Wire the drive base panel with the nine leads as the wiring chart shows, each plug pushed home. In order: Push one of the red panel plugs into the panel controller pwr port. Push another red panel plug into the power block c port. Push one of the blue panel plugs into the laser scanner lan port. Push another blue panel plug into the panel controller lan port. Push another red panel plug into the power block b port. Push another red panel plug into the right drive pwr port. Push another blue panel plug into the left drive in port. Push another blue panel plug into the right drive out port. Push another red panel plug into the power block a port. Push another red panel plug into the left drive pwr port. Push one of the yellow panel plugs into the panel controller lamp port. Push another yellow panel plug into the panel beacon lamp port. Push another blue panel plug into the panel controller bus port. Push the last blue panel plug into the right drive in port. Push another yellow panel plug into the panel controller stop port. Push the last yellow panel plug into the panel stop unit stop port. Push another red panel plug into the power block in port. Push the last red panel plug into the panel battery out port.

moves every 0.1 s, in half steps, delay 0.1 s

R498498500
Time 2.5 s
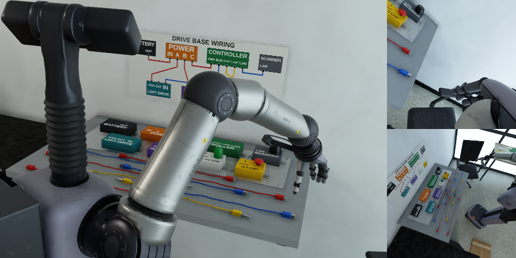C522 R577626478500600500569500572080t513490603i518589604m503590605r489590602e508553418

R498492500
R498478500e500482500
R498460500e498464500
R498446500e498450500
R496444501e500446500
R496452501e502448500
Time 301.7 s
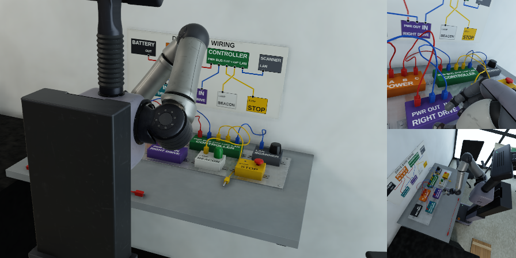C522 R468643596477580555592499539011t513522604i513557605m505537562r492534555e501552548

R492500503498496501500
hold
hold
hold
R499498498
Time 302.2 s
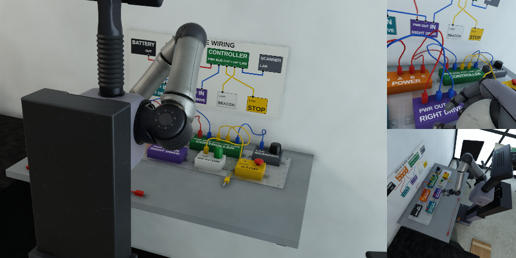C522 R466643597475581553591500542011t513522604i513557605m505537562r492534555e500552548

hold
R501498497
hold
hold
R500498500
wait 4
R499500498500502500500
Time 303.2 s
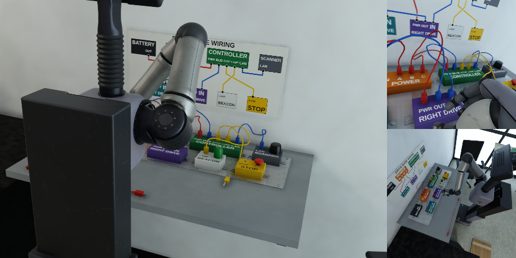C522 R466642597475581553591500542011t513522604i513557605m505537562r492534555e500552547

R501502497498506505500
R500506494496512512500
R501510491494520519500e506502500
R503514486491528529500e508500499
R503518484489538536500e512500498
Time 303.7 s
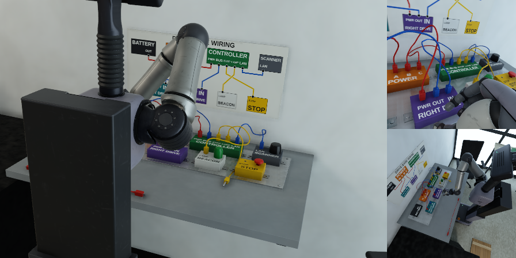C522 R466644596473580553593507536011t513522604i513557605m505537562r492534555e501552548

R503520478486546543500e518502498
R499524475483556553500e523504498
R495524470481566560500e526504497
R490524467479578565500e528506496
R485522463476588570500e532508495
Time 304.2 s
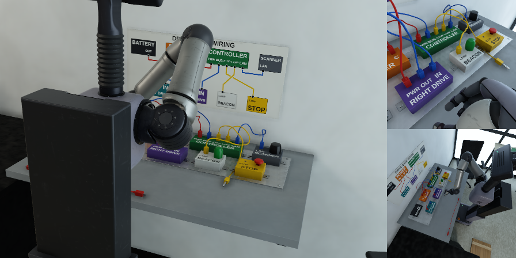C522 R466648591467576556591541499011t513522604i513557605m505537562r492534555e505553547

R476518462474600575500e537510495
R467512463471610579500e540512494
R457504464466620582500e542512493
R449494470461632586500e543514491
R441482479455642588500e545516490
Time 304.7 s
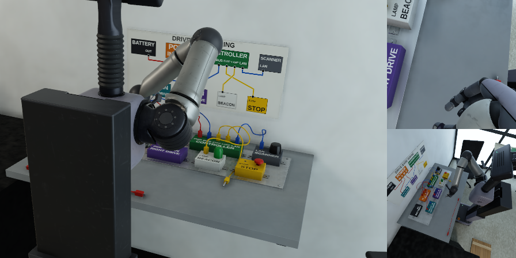C522 R460651584474571566524570433011t513522604i513557605m505537562r492534555e513555546

R435468490450650590500e549518489
R431454504441658591500e551520488
R432438522432664595500e552522485
R438424541423668600500e554526485
R451412564416670603500e555526482
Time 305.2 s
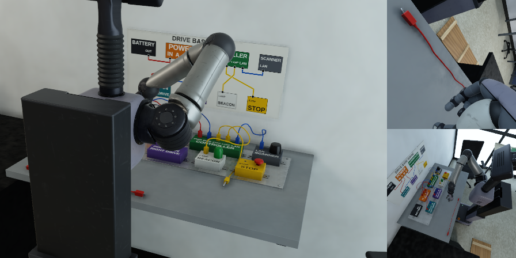C522 R449644583492584554424529442011t513522604i513557605m505537562r492534555e520557544

R471402585407672608500e555528480
R496396606403672614500
R524396621397670620500
R559402634395670627500
R596416638394668632500
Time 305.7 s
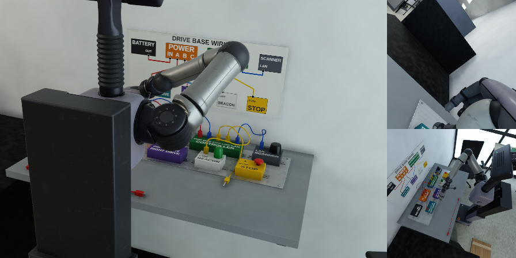C522 R446622603455588513439459568011t513522604i513557605m505537562r492534555e532563539

R631436634396666635500
R662460618397664639500e549536470
R686488599400664642500e548538468
R699520569404664641500
R705548537407664638500
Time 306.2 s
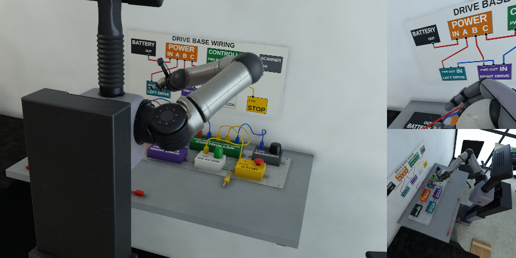C522 R472613626419543539549515586011t513522604i513557605m505537562r492534555e540568534

R698572501409662632500
R691586465412664627500
R684592434417668623500
R671588407420670616500
R650580386423670606500
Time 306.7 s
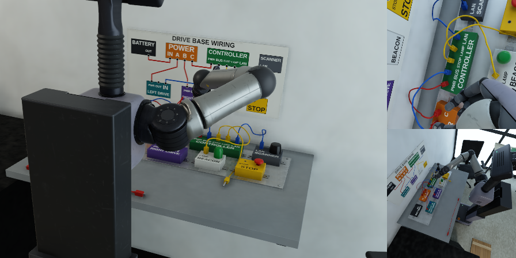C522 R513627625470529591537591484011t513522604i513557605m505537562r492534555e548575527

R623570371426664595500
R593558362425654587500e527528450
R562544359427644580500e525530451
R537530361426632573500e522530449
R517514371426620567500e518528455
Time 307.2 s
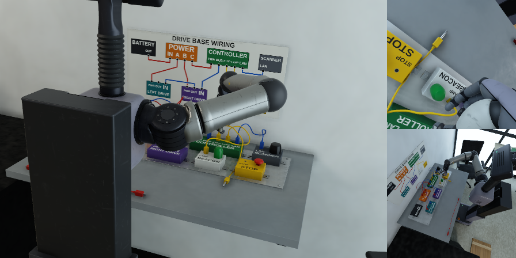C522 R538641599530574561438563453011t513522604i513557605m505537562r492534555e554581516

R502500380427606562500e515526459
R493486392429594557500e513524459
R489476404434582552500e511522464
R487468417438570546500e509520465
R488466430443560542500
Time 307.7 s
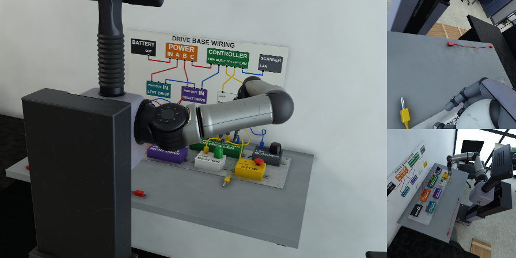C522 R538641574515599499401515493011t513522604i513557605m505537562r492534555e558586507

R487464441448550538500
R491466450455540533500
R491468458461532529500
R495472468470524522500
R496478476476518517500
